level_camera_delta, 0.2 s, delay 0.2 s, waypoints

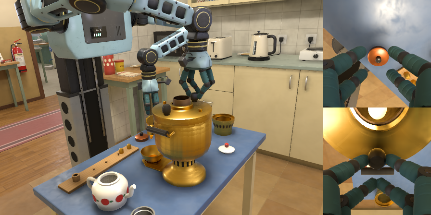R 102 221 764, -1 100 0, -78 -1 62, 19, tips 18 -17 130, 19 17 130, -19 5 127, -19 -6 127. L -64 344 985, 0 100 0, 18 0 -98, 28, tips 19 22 131, 19 -22 131, -19 -22 131, -19 22 131. Base. Camera 476, -2 33 95, 100 6 0

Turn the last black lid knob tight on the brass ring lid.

R504500494500542500486t500515494i500476489m500487493r500513493 L500500500500500500499t500500499i500500500m500500500r500500500 B500500500
